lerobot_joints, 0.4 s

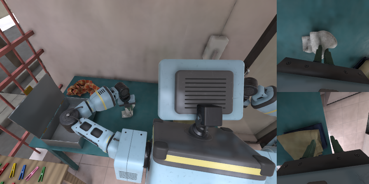R joints 131 58 -67 122 106 -110 67, 428 -264 903, 0 1 -100, 2 -100 -1, 49. L joints 120 77 -81 123 97 -82 57, 446 325 775, 5 -22 -97, 19 -95 23, 8. Torso joints 233. Base. Camera -107 202 1569, 67 8 -74, 14 -99 2
{"right_j1.pos": 131.2, "right_j2.pos": 57.5, "right_j3.pos": -67.1, "right_j4.pos": 122.2, "right_j5.pos": 106.3, "right_j6.pos": -110.3, "right_j7.pos": 67.2, "right_grip.pos": 45, "left_j1.pos": 120.3, "left_j2.pos": 76.7, "left_j3.pos": -80.6, "left_j4.pos": 122.6, "left_j5.pos": 96.7, "left_j6.pos": -81.7, "left_j7.pos": 56.8, "left_grip.pos": 7, "t1.pos": 233.3, "forward.pos": 0.0, "left.pos": 0.0, "turn_left.pos": 0.0}

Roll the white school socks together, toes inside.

{"right_j1.pos": 131.2, "right_j2.pos": 57.5, "right_j3.pos": -67.1, "right_j4.pos": 122.2, "right_j5.pos": 106.3, "right_j6.pos": -110.3, "right_j7.pos": 67.2, "right_grip.pos": 45, "left_j1.pos": 116.5, "left_j2.pos": 84.3, "left_j3.pos": -79.0, "left_j4.pos": 120.3, "left_j5.pos": 107.7, "left_j6.pos": -70.8, "left_j7.pos": 45.3, "left_grip.pos": 4, "t1.pos": 233.3, "forward.pos": -0.2, "left.pos": 0.2, "turn_left.pos": 0.0}
